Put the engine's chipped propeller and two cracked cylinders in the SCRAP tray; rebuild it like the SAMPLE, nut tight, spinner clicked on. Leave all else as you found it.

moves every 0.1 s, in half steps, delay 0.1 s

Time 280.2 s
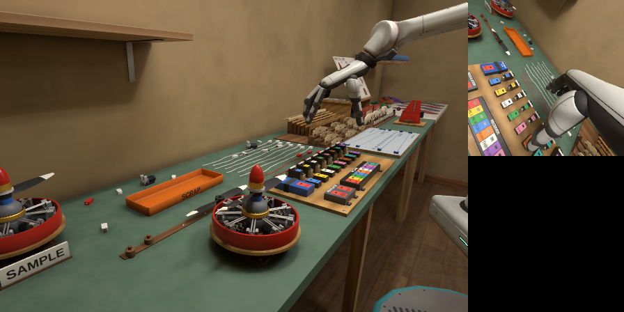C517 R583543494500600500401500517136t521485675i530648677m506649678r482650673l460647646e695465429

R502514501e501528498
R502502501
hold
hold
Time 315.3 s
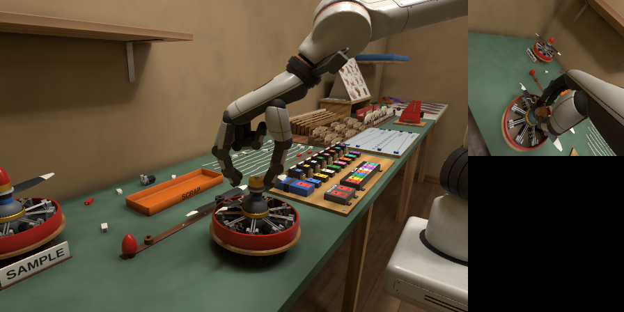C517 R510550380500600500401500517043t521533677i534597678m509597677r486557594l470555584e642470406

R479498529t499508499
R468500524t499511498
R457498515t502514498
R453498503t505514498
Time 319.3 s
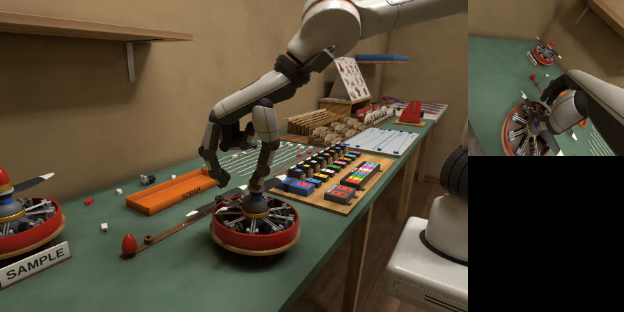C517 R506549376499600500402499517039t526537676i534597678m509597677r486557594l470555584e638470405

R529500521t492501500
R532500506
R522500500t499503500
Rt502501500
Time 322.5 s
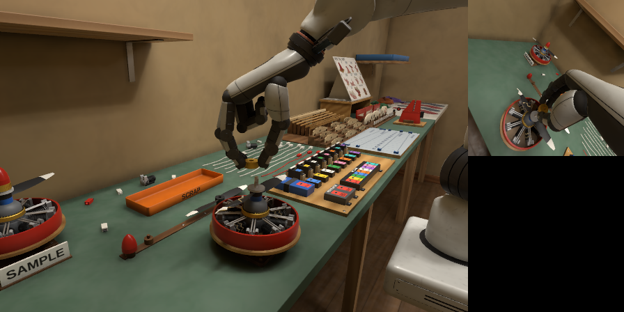C517 R510540379500600500402500518019t521547676i534587677m508588678r485561580l469559572e642470406

R422550503500510500500
R421552501499510502500
R421554501501510503500
R421552501500510504500
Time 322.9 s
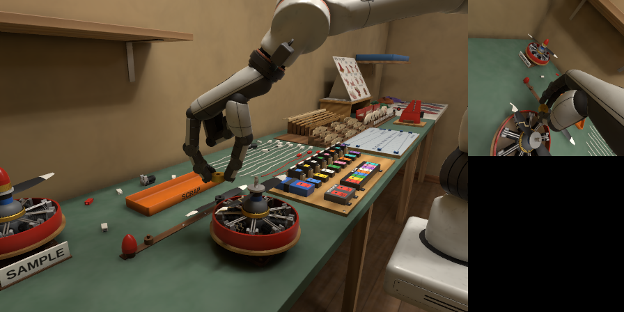C517 R494550379502600500403502526019t521547676i534587677m508588678r485561580l469559572e625471401

R420552503500512504500
R420552503501512503500
R425550502501510503500
R431546501501508503500
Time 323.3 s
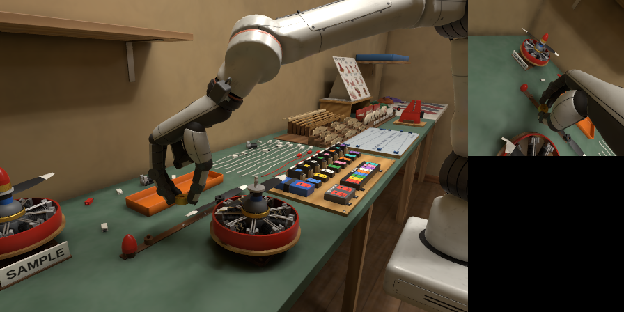C517 R476561379502600500406502533019t521547676i534587677m508588678r485561580l469559572e606476397

R445534500500506504500
R460522500500506504500
R481510500t501510497m500493497
R496502500t501508498i499497499m500494497
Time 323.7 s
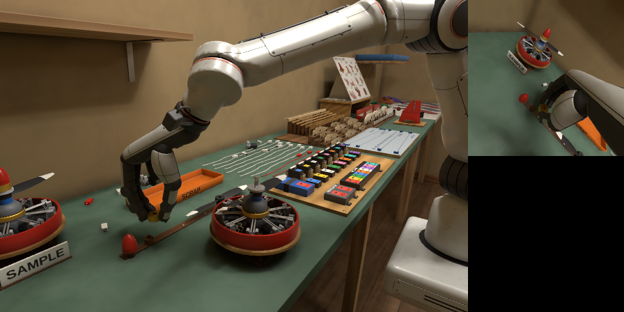C517 R463570380501600500408501538019t521547676i534587677m508588678r485561580l469559572e593482395

Rt501509498i499496499
Rt501507498i499497499m500495498
Rm500496499
hold
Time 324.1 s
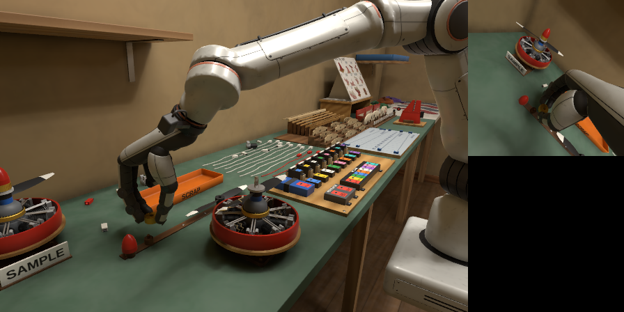C517 R462570380501600500408501539019t521546676i533587677m509587677r485561580l469559572e593483395

R503496499
R503494499
hold
hold
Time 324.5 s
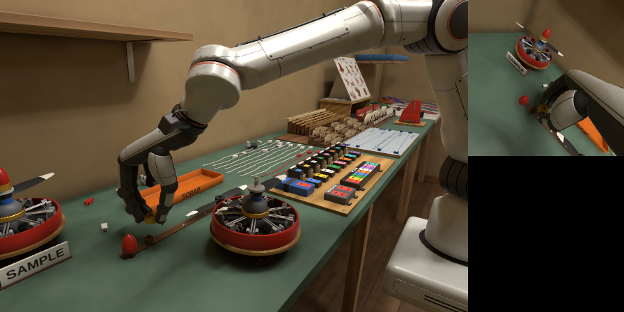C517 R462570379500600500408500539020t521547676i533587677m509588678r485561580l469559572e593483395

hold
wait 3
R498510489
R494524480
R495530482
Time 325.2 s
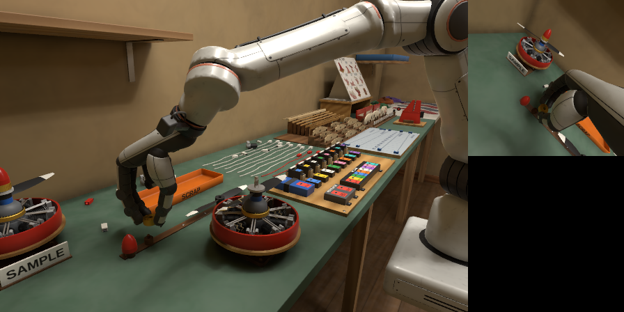C517 R462572378500600500408500539020t521547676i533587677m509588678r485561580l469559572e592483394

R499526494
R503520499
R503516499
R502508501
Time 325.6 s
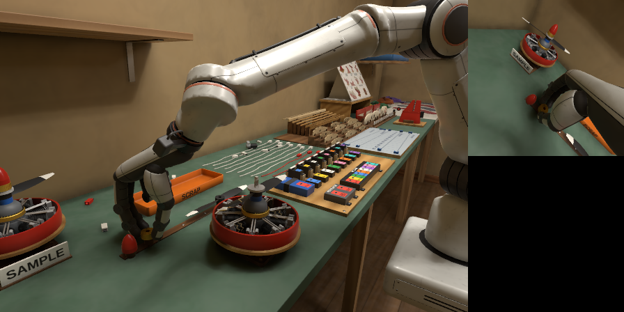C517 R461577376500600500408500539020t521547676i533587677m509588678r485561580l469559572e590485393

R502502501
Rt500508498m500495498
Rt500510498
Rt500508498
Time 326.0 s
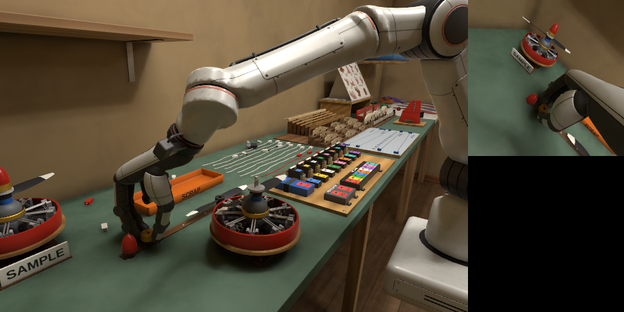C517 R461578376500600500408500539020t521546676i533587677m509587677r485561580l469559572e589485393

Rt500503500i500499500m500499500
Rt500499500i500501500m500501500
Rt500499500i500502500m500502500
Rt500498500i500502500m500502500
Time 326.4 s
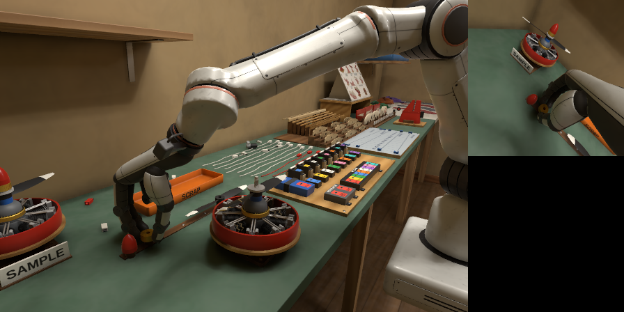C517 R461578376500600500408500539022t521545677i533588677m509588677r485561580l469559572e589485393

Rt500498500i500503500m500502500
Rt500494500i500506500m500506500r500499502l500499502
Rt500493500i500506501m500507501r500498506
Ri500505501r500498505l501497507
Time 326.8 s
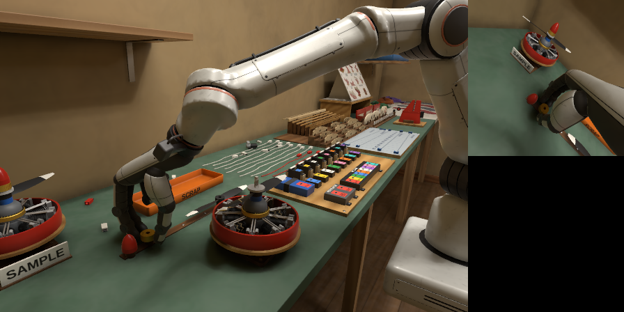C517 R461578376500600500408500539032t521540677i533593677m509593677r486560581l469559573e589485393

Rr500498509l501499504
Rt500499500m500501500l502497505
Rr500499506l501498504
R502494501l501498504
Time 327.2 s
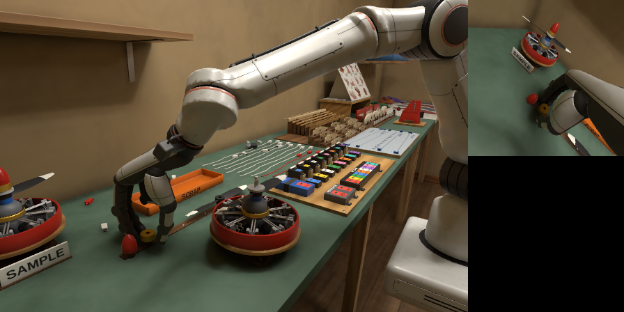C517 R461578376500600500408500539039t521537677i533596678m509597678r486557590l469556579e589485393

R502478501r500500502
R502462501l500501502
R503454499
R503460499
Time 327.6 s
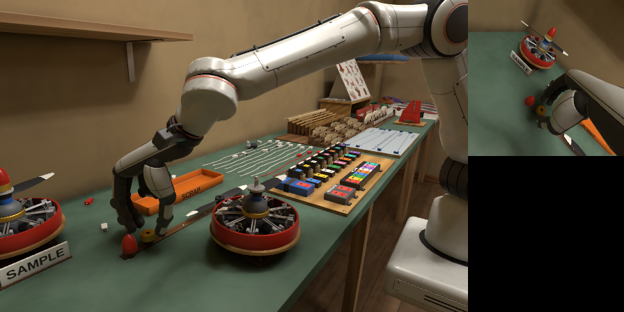C517 R461573376500600500408500539039t521537677i533596678m509597678r486557594l470555583e590484393

R502476501l501500501
R502492501
hold
hold
Rt501499500i501501500
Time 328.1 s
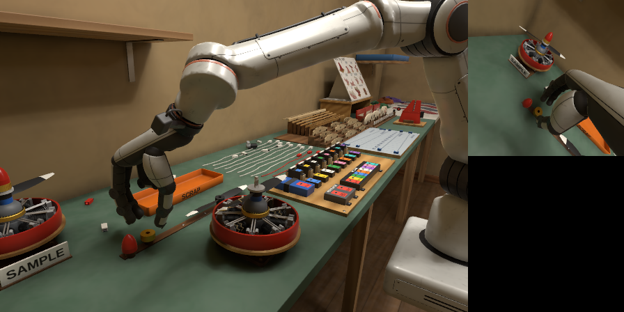C517 R461569376500600500408500539039t521537677i533596678m509597678r486557594l470555584e591484393

Rt501494501i500508502m500495497
Rt500479503i497525503m498477480
Rt499462502i495540501m499465453
Rt500461498i491537497m500476447
Rt501471495i492524494m502491455
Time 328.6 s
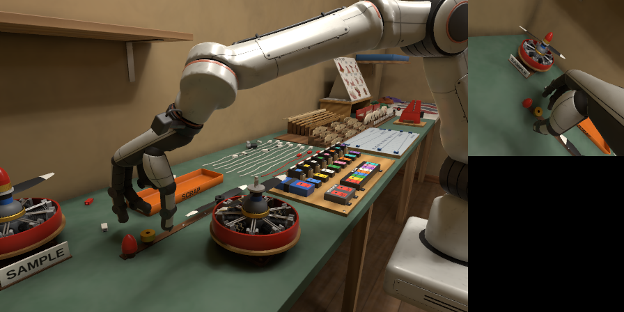C517 R461569376500600500408500539063t521513680i531625682m507570652r486557594l470555584e591484393

Ri494510496m501500478
Rm501500489
Rt500498500
Rt499502501i499501500
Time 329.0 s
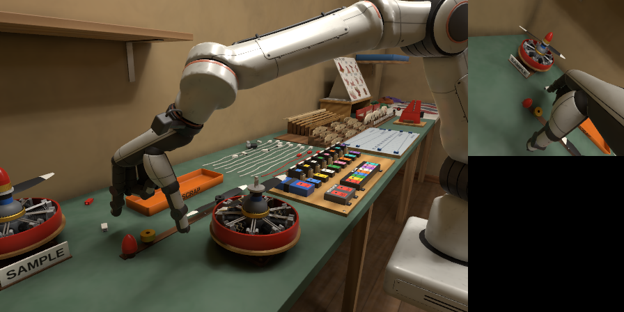C517 R461569376500600500408500539096t522485675i522643678m509562607r486557594l470555584e591484393

R502474501t500513502i500496500
R502440501t500516501i500490500
R515412502t500513500i500488500
R536406504t500510500i500489500
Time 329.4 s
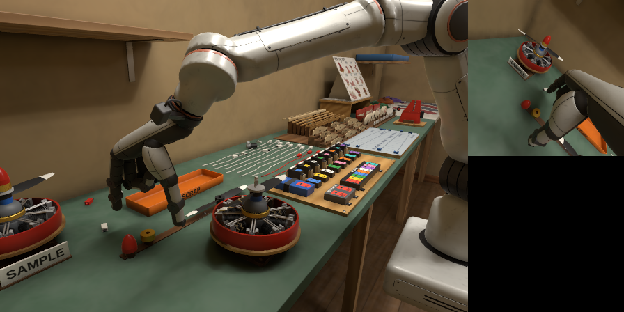C517 R461564376500600500408500539081t522497677i522637678m509562605r486557594l470555584e592483393

R562426507t500512500i500489500
R588458511t500513500i500489500
R604480512t500511500i500489500
R608488512t500509498i499489494
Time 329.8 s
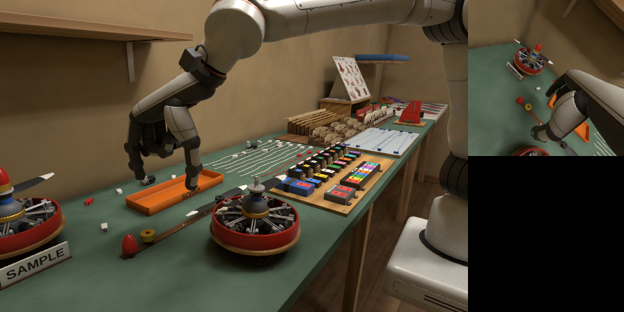C517 R473549378499600500408500539059t522512677i522621678m509562605r486557594l470555584e606476396

R611492512t500509493i500488488
R611494512t500510486i502488480
R607494511t500507486i502491485
R598494510i501497492
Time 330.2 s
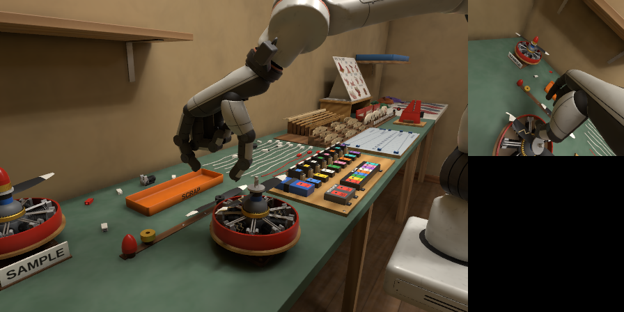C517 R496547380499600500408499539036t522526669i522604664m509562605r486557594l470555584e628470402

R577498509t501506491i500498498
R555502507t502508493i500500501l500501500
R533504504t502509495i500498501m500500496r500501497l500501497
Rt501500500i500499500m499500500r500501500l500501500
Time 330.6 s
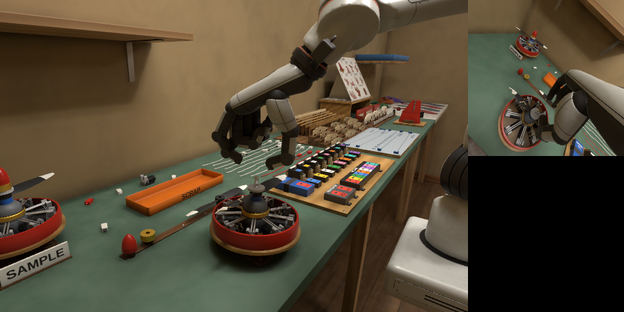C517 R512546382499600500408499539027t523532657i523599656m509562605r486557594l470555584e643470406

R503500502t500499500i501497498m500500501r500500501
Rt500497500i500501499l500500502
Ri500501500m500500501
hold
